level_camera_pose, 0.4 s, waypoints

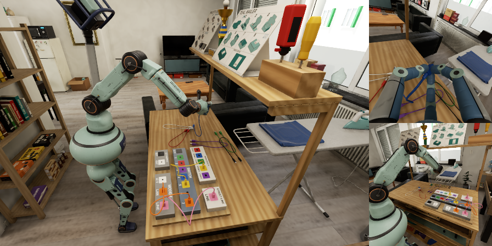R 151 467 1022, 52 33 79, 76 24 -60, 7, tips 0 -13 145, 7 5 144, -10 7 145. Base. Camera 1580, 0 50 87, 100 0 0
R538617505552533579576524440007t500500500i500500500m500500500 B500500500

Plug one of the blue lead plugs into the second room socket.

R535624495540550577551557436000t499510495i499500500m510487491
